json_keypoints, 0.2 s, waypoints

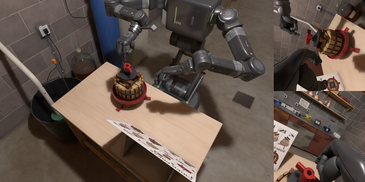R 567 -82 336, 45 13 -89, 89 -11 43, 0, tips 22 45 80, 17 48 124, 6 44 75, -10 40 66, -22 39 60. L 540 144 252, 49 -8 -87, -6 99 -12, 51, tips 15 -14 124, 24 -80 125, 6 -80 125, -10 -40 66, -22 -39 60. Base. Camera 1081 420 949, -48 -41 -78, -61 79 -3
{"right": {"points": [513.8, -97.6, 442.5, 558.4, -81.2, 331.9, 576.3, -83.4, 340.6], "thumb": [21.5, 44.6, 80.1], "index": [17.5, 48.3, 124.4], "middle": [6.1, 43.8, 74.8], "ring": [-10.1, 40.2, 66.4], "little": [-22.1, 38.7, 59.8]}, "left": {"points": [480.5, 152.9, 356.3, 537.7, 179.0, 248.1, 541.9, 108.7, 256.6], "thumb": [14.7, -13.9, 124.1], "index": [23.7, -80.0, 125.4], "middle": [6.4, -79.8, 125.1], "ring": [-9.8, -39.9, 66.0], "little": [-21.5, -38.7, 59.6]}, "base": [0.0, 0.0, 0.000]}

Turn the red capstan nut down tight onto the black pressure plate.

{"right": {"points": [533.0, -121.4, 422.8, 576.9, -104.8, 311.9, 594.8, -107.2, 320.5], "thumb": [21.4, 44.4, 79.9], "index": [17.5, 45.4, 123.4], "middle": [6.2, 44.1, 75.1], "ring": [-10.0, 40.1, 67.2], "little": [-21.7, 39.0, 60.2]}, "left": {"points": [480.8, 152.5, 356.5, 538.0, 179.1, 248.4, 541.9, 108.1, 256.6], "thumb": [14.6, -13.4, 123.8], "index": [23.8, -80.8, 124.6], "ring": [-9.9, -39.9, 65.8], "little": [-21.3, -38.7, 59.6]}, "base": [-0.1, 0.5, -0.001]}
